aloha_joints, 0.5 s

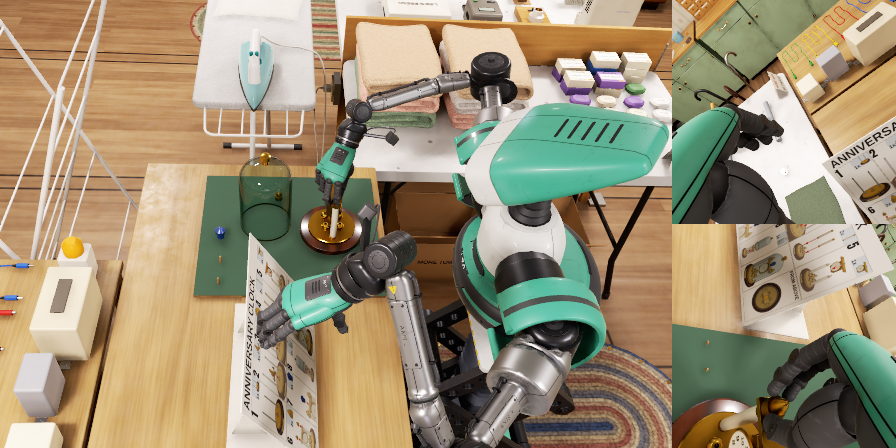R joints 85 106 -91 123 116 -54 -55, 337 -345 188, 1 0 -100, 51 86 0, 16, tips 15 30 124, 24 60 125, 6 63 125, -10 40 66, -21 39 60. L joints 89 53 -36 113 74 -115 45, 436 240 492, 0 0 -100, -100 0 0, 96, tips 15 12 123, 21 -106 124, 4 -106 125, -13 -107 122, -28 -104 102. Torso joints 293. Base. Camera 473 801 1336, -8 -67 -73, -100 4 7
[1.557, 0.933, -0.627, 1.979, 1.284, -2.000, 0.781, 1.00, 0.015, 0.012, 0.123, 0.021, -0.106, 0.124, 0.004, -0.106, 0.125, -0.013, -0.107, 0.122, -0.028, -0.104, 0.102, 1.479, 1.856, -1.595, 2.148, 2.029, -0.946, -0.956, 0.17, 0.015, 0.030, 0.124, 0.024, 0.060, 0.125, 0.006, 0.063, 0.125, -0.010, 0.040, 0.066, -0.021, 0.039, 0.060, 0.293, 0.000, 0.000, 0.000]

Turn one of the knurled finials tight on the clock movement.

[1.562, 0.927, -0.630, 1.975, 1.282, -2.003, 0.782, 1.00, 0.015, 0.012, 0.123, 0.021, -0.106, 0.124, 0.004, -0.106, 0.125, -0.013, -0.107, 0.122, -0.028, -0.104, 0.102, 1.393, 1.996, -1.559, 2.392, 1.454, -0.704, 0.039, 0.00, 0.016, 0.046, 0.120, 0.023, 0.052, 0.123, 0.006, 0.056, 0.122, -0.010, 0.040, 0.063, -0.021, 0.039, 0.058, 0.292, 0.000, 0.000, 0.000]
